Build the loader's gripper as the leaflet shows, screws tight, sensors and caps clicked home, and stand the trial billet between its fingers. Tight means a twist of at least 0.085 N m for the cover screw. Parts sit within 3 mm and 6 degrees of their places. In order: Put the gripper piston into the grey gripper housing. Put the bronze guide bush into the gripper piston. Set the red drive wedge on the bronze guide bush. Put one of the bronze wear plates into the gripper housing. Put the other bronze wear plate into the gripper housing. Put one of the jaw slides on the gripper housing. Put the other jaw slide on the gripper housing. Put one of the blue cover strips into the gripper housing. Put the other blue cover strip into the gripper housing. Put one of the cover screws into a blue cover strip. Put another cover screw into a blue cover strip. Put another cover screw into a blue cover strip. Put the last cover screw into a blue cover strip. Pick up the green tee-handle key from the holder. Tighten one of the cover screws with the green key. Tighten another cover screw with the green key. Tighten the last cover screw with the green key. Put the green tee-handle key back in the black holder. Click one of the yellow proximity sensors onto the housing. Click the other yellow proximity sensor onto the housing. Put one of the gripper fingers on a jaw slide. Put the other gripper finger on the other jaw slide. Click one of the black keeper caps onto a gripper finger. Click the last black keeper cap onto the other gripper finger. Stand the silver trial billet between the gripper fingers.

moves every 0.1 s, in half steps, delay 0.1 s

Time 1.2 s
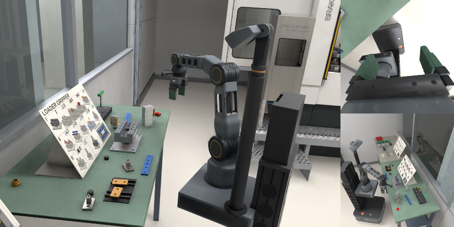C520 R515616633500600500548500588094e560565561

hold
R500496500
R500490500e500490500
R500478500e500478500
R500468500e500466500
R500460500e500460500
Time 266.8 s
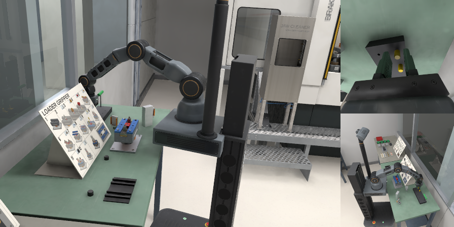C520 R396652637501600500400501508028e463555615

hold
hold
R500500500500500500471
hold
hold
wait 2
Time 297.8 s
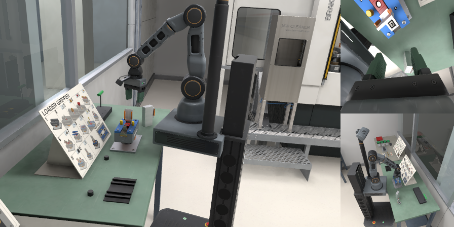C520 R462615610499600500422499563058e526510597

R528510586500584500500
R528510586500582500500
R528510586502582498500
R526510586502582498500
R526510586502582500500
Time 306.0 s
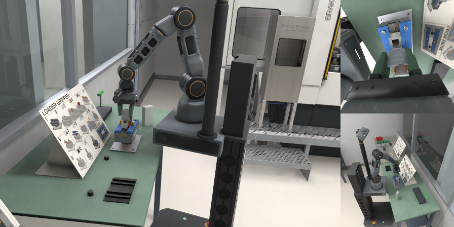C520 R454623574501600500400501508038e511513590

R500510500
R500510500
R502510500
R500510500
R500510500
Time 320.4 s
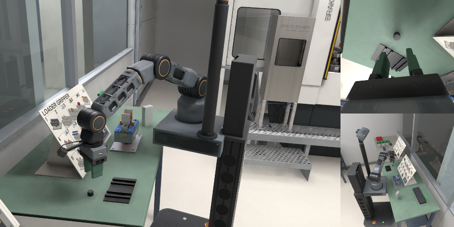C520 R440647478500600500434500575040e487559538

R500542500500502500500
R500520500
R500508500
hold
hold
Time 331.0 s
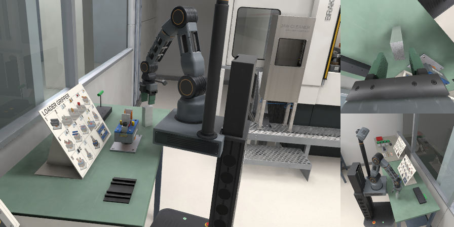C520 R475629644500600499567499426050e515513609

R500510498502502500493
R500522498
R500534496
R500540496500500502500
R500536498
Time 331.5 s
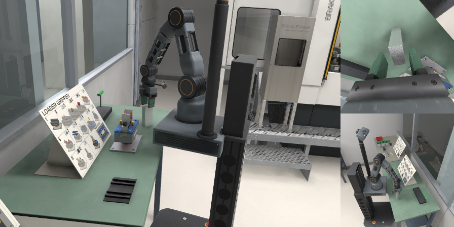C520 R475636643500600500566500425043e510515613

R500530500
R500522500
R500516500
hold
R500502500
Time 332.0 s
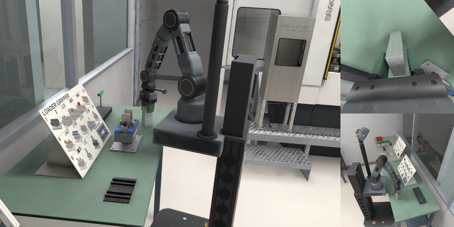C520 R475642643500600500566500425043e506517616

hold
R500500500500500500472
hold
hold
hold
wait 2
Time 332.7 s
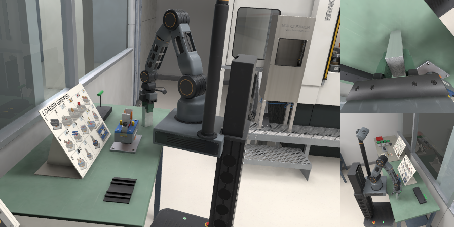C520 R475642643500600500566500425028e506517616

hold
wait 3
R500482500500498500500
R500460500500496500500
R500428500500490500500
R500402498500480500500
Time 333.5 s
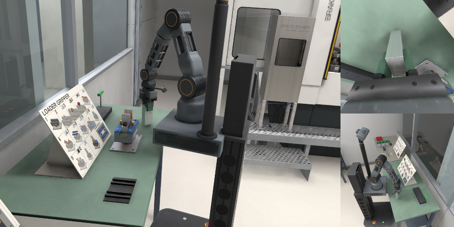C520 R476636643500600500568500427028e512514611

R497388490502474500500
R492384477502470500500
R484394451500468500500
R475410426500468500500
R470432406500470500500
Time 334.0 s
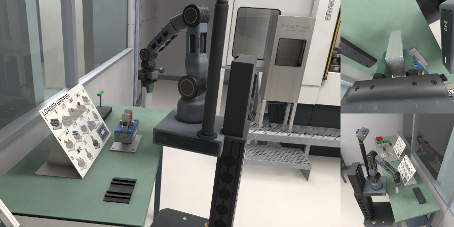C520 R473607635500600501584500446028e533510595

R467450394498470500500
R464466387498468500500
R464476385498468500500
R463482381498468500500
R464486383500470500500
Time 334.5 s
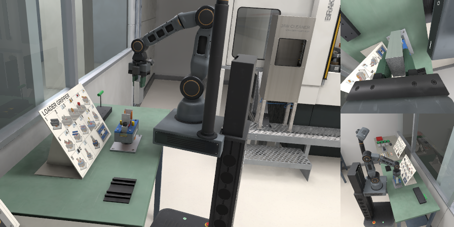C520 R463597606500600501596500473028e539510595

R467492393500472500500
R470500408498478500500
R480510435498486500500
R489514465
R495510486
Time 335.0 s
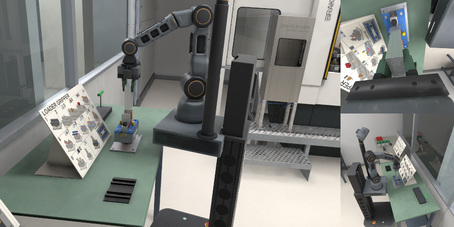C520 R456598583500600501600500492028e530510596

R497504494
hold
R500498500500498500500
hold
hold
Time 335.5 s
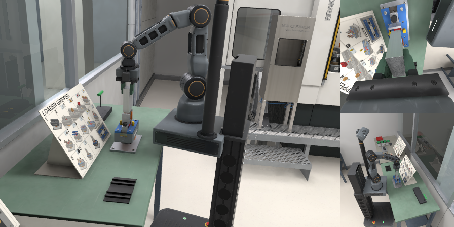C520 R455599581500600501600500493028e530510595

hold
R500500500
R500502500
R500506500
R500508500
R500508500
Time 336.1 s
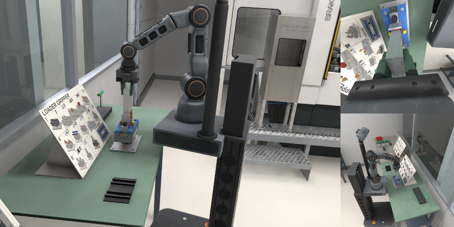C520 R455600581500600501600500493028e528510595

R500508500
R502508500
R502508500
R500508500
R500508500
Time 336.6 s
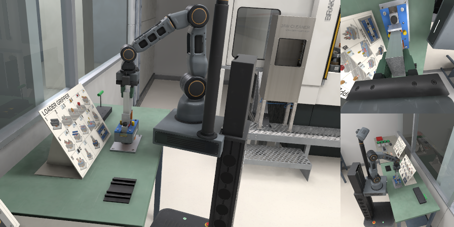C520 R455603581500600501600500493028e527510595

R500508500
R500508500
R500508500
R500508500
R500508500
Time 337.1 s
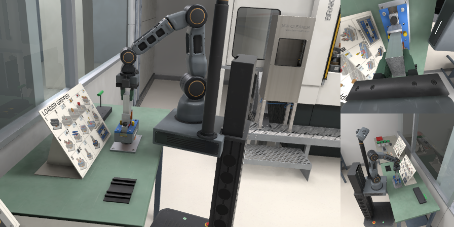C520 R455607581500600501600500493028e525510594

R502508500
R502508500
R500508500
R500508500
R500508502
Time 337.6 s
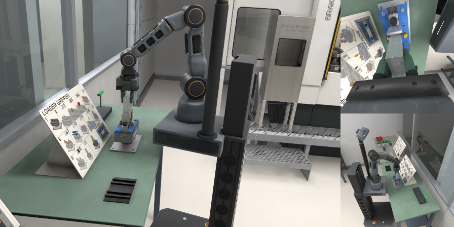C520 R455610581500600501600500493028e523510594

R500508502
R500510500500500500516
hold
R500500500
hold
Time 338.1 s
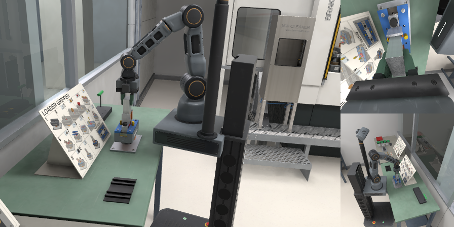C520 R455612581500600501600500493028e522510594

hold
hold
hold
hold
R500480500
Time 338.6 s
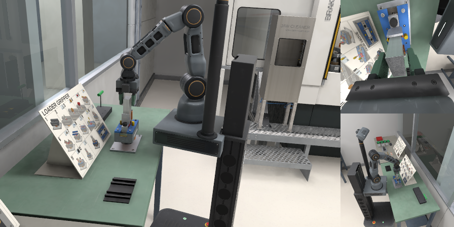C520 R455612581500600501600500493044e522510594

R502460500
R506440501
R514432503500500500540
R537430509500500500540
R555434511500500500540
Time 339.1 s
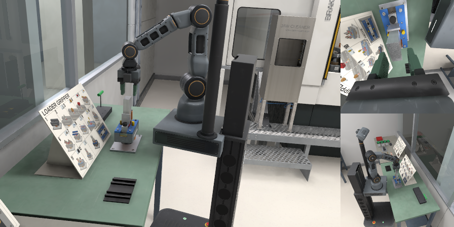C520 R459596582500600501600500493049e535510597

R551454510500500500540
R533478507500500498536
R516492505
hold
R504498502
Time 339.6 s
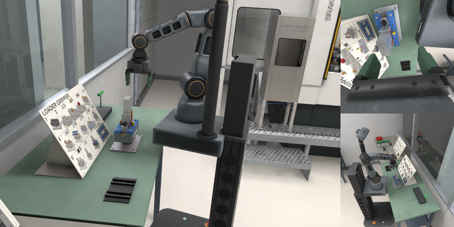C520 R467589584500600501600500493094e546511599

hold
R500500500
hold
hold
hold
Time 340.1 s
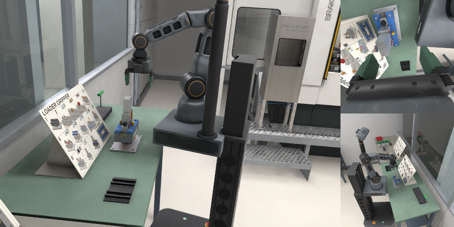C520 R467589584500600501600500493094e546511599

hold
hold
hold
hold
hold
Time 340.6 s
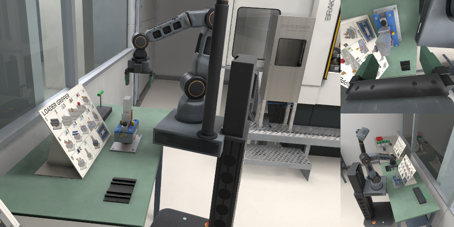C520 R467589584500600501600500493094e546511599

done
